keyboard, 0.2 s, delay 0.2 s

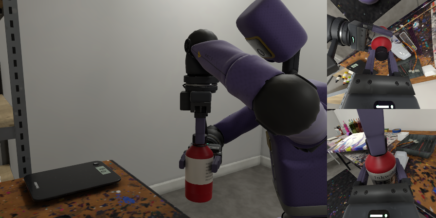R 73 220 562, -30 0 -95, -95 0 30, 55. L 75 160 570, 0 100 -1, -14 -1 -99, 29. Camera 338, 0 18 98, 100 0 0

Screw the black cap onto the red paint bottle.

R> x9 L> d1 f1 e7 x10
